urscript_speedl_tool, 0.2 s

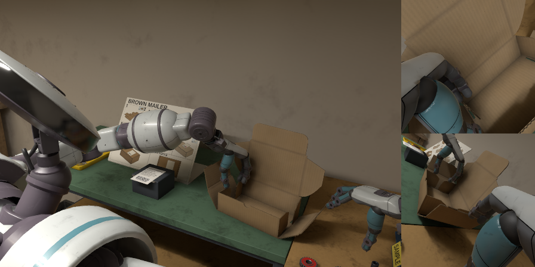R 427 524 754, -16 93 34, -41 -38 83, 117, tips 22 -9 153, 30 128 154, 5 129 154. L 137 538 1008, 6 100 -4, -82 2 -57, 52, tips 21 -22 153, 30 -94 154, 6 -95 154. Base. Camera 1470, 1 34 94, 100 -3 0

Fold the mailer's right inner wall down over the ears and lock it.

speedl(in_tool([-0.002, -0.021, 0.029, 0.00, 0.00, 0.00]), a=5) # right
rq_move(45) # right
set_thumb([0.000, 0.034, -0.002]) # right
set_index([0.000, -0.034, 0.001]) # right
set_middle([0.000, -0.035, 0.000]) # right
speedl(in_tool([0.000, 0.000, 0.000, 0.00, 0.00, 0.00]), a=5) # left
rq_move(133) # left
set_thumb([0.000, 0.005, -0.002]) # left
set_index([0.000, 0.000, 0.000]) # left
set_middle([-0.002, 0.005, 0.001]) # left
set_base([0.000, 0.000, 0.00])
